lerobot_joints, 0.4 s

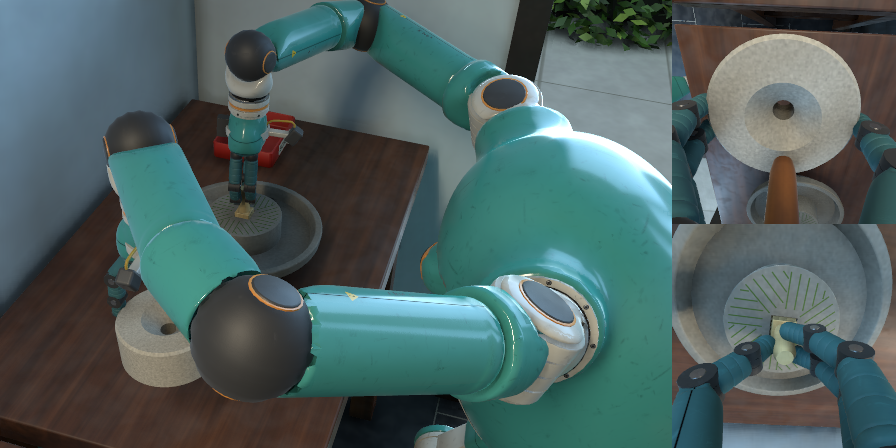R joints 103 72 -58 115 -82 95 153, 470 -182 910, 2 5 -100, -8 100 5, 6, tips 0 -15 145, 12 5 145, -12 11 146. L joints 140 71 -96 104 -63 88 53, 477 175 980, -6 1 -100, 99 -12 -6, 110, tips 0 64 147, 12 -64 147, -12 -63 147. Torso joints 376. Base. Camera 222 827 1660, 8 -79 -61, -99 -15 6
{"right_j1.pos": 102.9, "right_j2.pos": 71.9, "right_j3.pos": -58.4, "right_j4.pos": 114.8, "right_j5.pos": -82.4, "right_j6.pos": 94.6, "right_j7.pos": 152.8, "right_grip.pos": 5, "right_thumb_x.pos": 0.0, "right_thumb_y.pos": -15.1, "right_thumb_z.pos": 144.7, "right_index_x.pos": 11.5, "right_index_y.pos": 4.8, "right_index_z.pos": 145.3, "right_middle_x.pos": -11.5, "right_middle_y.pos": 10.8, "right_middle_z.pos": 146.0, "left_j1.pos": 139.8, "left_j2.pos": 70.7, "left_j3.pos": -95.9, "left_j4.pos": 104.4, "left_j5.pos": -62.7, "left_j6.pos": 88.1, "left_j7.pos": 52.6, "left_grip.pos": 87, "left_thumb_x.pos": 0.0, "left_thumb_y.pos": 63.8, "left_thumb_z.pos": 146.5, "left_index_x.pos": 11.5, "left_index_y.pos": -64.1, "left_index_z.pos": 147.1, "left_middle_x.pos": -11.5, "left_middle_y.pos": -62.7, "left_middle_z.pos": 147.5, "t1.pos": 375.8, "forward.pos": 0.0, "left.pos": 0.0, "turn_left.pos": 0.0}

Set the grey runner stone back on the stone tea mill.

{"right_j1.pos": 101.4, "right_j2.pos": 71.9, "right_j3.pos": -58.9, "right_j4.pos": 115.4, "right_j5.pos": -83.7, "right_j6.pos": 93.4, "right_j7.pos": 152.8, "right_grip.pos": 0, "right_thumb_x.pos": 0.0, "right_thumb_y.pos": -3.8, "right_thumb_z.pos": 140.3, "right_index_x.pos": 11.5, "right_index_y.pos": 0.8, "right_index_z.pos": 143.3, "right_middle_x.pos": -11.5, "right_middle_y.pos": -3.1, "right_middle_z.pos": 140.0, "left_j1.pos": 140.2, "left_j2.pos": 70.6, "left_j3.pos": -95.7, "left_j4.pos": 104.0, "left_j5.pos": -62.4, "left_j6.pos": 88.7, "left_j7.pos": 52.5, "left_grip.pos": 75, "left_thumb_x.pos": 0.0, "left_thumb_y.pos": 24.9, "left_thumb_z.pos": 146.2, "left_index_x.pos": 11.5, "left_index_y.pos": -33.4, "left_index_z.pos": 149.0, "left_middle_x.pos": -11.5, "left_middle_y.pos": -33.0, "left_middle_z.pos": 149.1, "t1.pos": 376.2, "forward.pos": 0.0, "left.pos": 0.0, "turn_left.pos": 0.0}
